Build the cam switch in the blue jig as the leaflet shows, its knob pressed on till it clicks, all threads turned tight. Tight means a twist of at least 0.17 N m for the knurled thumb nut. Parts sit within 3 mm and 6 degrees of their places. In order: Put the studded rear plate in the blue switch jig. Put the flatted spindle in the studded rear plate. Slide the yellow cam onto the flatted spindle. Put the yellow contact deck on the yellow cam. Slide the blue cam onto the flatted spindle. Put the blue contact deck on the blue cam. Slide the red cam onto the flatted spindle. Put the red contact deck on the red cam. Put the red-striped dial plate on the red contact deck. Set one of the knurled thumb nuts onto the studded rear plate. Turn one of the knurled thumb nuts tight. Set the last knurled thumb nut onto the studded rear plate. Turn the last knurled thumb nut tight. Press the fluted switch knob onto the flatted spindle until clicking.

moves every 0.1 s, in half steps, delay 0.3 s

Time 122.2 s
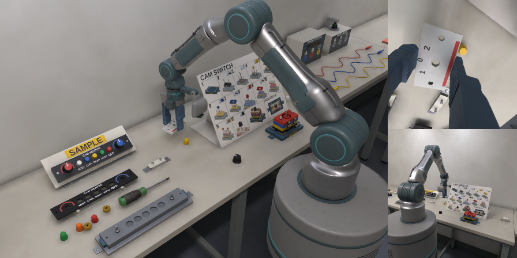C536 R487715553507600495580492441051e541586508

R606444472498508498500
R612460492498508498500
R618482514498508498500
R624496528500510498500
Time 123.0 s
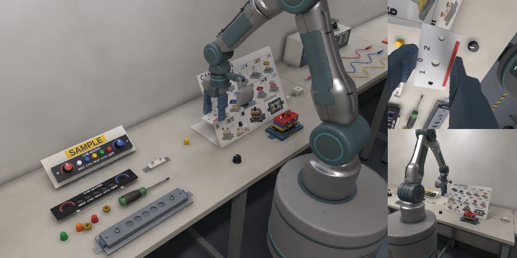C536 R529697544506600494572492431051e571565497

R621522550502508498500
R621522550502508498500
R621522550502508498500
R621522548502506498500
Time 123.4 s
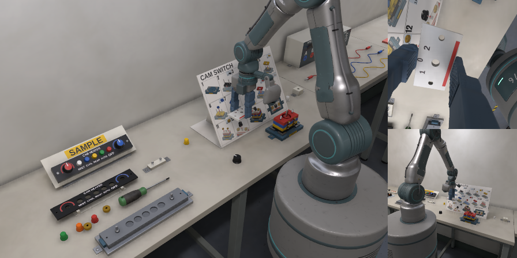C536 R551701553505600493568491427051e578565502

R617520548502504498500
R609520544
R585514535
R556508523
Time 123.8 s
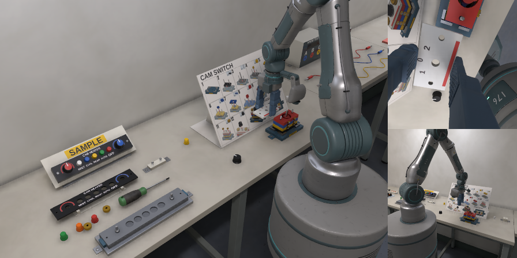C536 R577706564504600493564492424051e588567510

R526502512
hold
hold
R500498498
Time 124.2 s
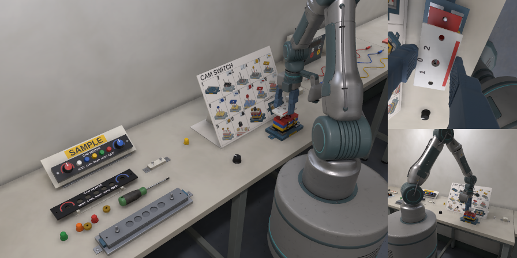C536 R595710571505600493564492423051e595570516

hold
hold
R498498498
hold
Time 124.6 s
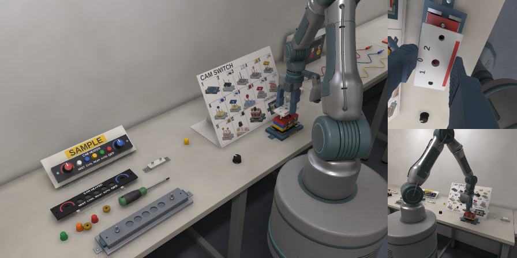C536 R596710572505600494564492423051e596570517

R498498496
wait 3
R502498502
R506498508
R510500510
R510502508
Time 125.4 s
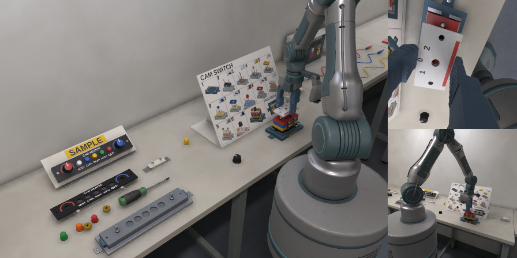C536 R596710572505600493564492423051e596570517

R506502504
R502504500
R500504498
R500504498
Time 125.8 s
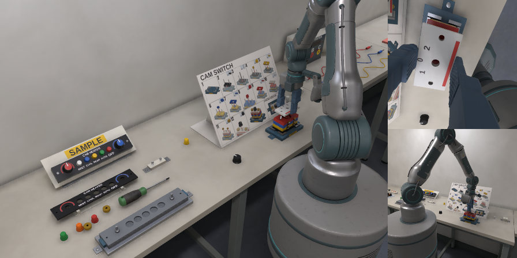C536 R597711574505600493564492423051e597571519

R498504498
R498504498
R500502496
hold
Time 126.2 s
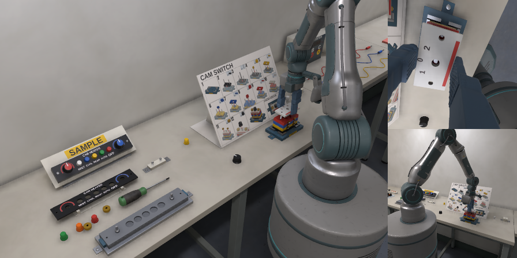C536 R598712574505600493564492423051e597572520

hold
hold
R498510498
R498524498500500502500
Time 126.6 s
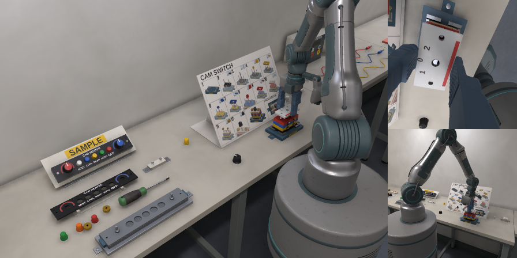C536 R598713574505600493564492423051e597573520

R498528498
R500520498
R500508498
hold
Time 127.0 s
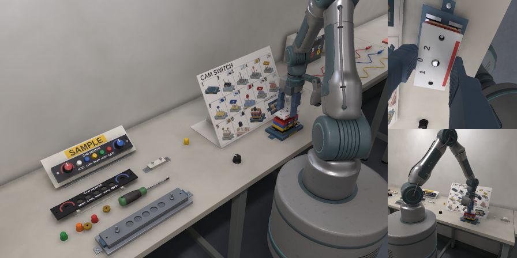C536 R598716574505600493564492423051e597574522

hold
R500500496500500500510
R502500494500500500509
hold
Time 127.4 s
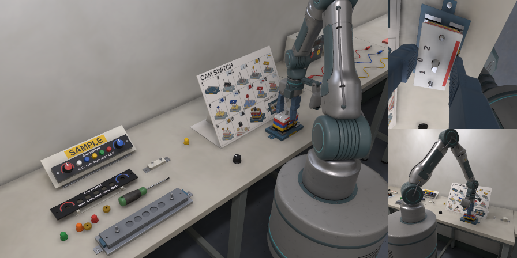C536 R598719574505600494564492423051e597575524

hold
R498496498
hold
hold
